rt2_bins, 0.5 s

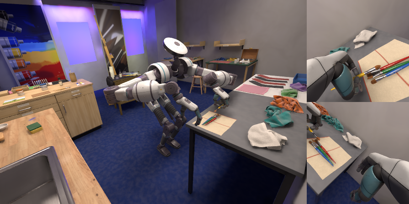R 631 -397 897, 1 0 -100, 96 26 1, 72, tips 22 12 153, 30 104 155, 6 104 154. L 659 -32 860, -1 0 -100, -100 -7 1, 0, tips 24 -44 133, 28 -69 135, 9 -56 80. Base. Camera 1107 -1068 1407, -72 57 -41, 65 76 -8

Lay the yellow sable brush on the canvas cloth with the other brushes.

0 128 128 128 128 128 128 102 128 128 128 128 128 128 128 128 128 126 72 123 129 128 131 255 128 128 128 128 128 128 128 128 128 128 128 128
